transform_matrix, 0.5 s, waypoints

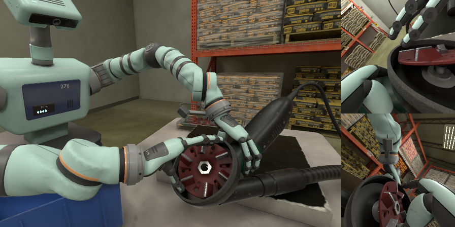R 714 -6 862, 35 61 -71, 51 51 69, 81, tips -4 -3 102, 20 102 98, 3 120 94. L 773 91 838, 8 -4 -100, -95 30 -9, 55, tips 0 -6 103, 21 -73 106, 5 -75 105. Camera 857 -287 1066, -54 79 -27, 83 56 -3
right matrix: -0.786 0.512 0.346 0.714 0.603 0.514 0.610 -0.006 0.134 0.689 -0.712 0.862; gripper: 0.081; thumb: -0.004 -0.003 0.102; index: 0.020 0.102 0.098; middle: 0.003 0.120 0.094
left matrix: -0.305 -0.949 0.078 0.773 -0.952 0.303 -0.037 0.091 0.011 -0.086 -0.996 0.838; gripper: 0.055; thumb: 0.000 -0.006 0.103; index: 0.021 -0.073 0.106; middle: 0.005 -0.075 0.105

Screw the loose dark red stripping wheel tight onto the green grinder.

right matrix: -0.788 0.500 0.359 0.715 0.600 0.498 0.626 -0.007 0.134 0.709 -0.692 0.862; thumb: -0.004 0.003 0.104; index: 0.019 0.103 0.098
left matrix: -0.305 -0.949 0.076 0.773 -0.952 0.303 -0.036 0.092 0.011 -0.084 -0.996 0.844; gripper: 0.041; thumb: 0.018 -0.053 0.089; index: 0.018 -0.044 0.100; middle: 0.004 -0.058 0.102
